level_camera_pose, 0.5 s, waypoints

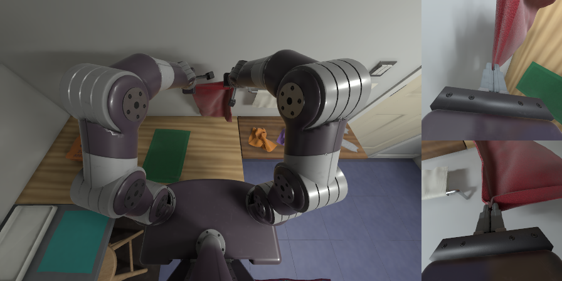R 99 436 557, 0 70 71, -100 0 1, 7. L -88 442 556, 0 71 70, 0 70 -71, 4. Base. Head 0 60. Camera 1654, 0 87 50, 100 0 0
R525609389500570571400500501007 L478610389500571570500570429004 B500500500 E500500

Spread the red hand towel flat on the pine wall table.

R525609389501570571400500501005 L478610389500571570500570429000
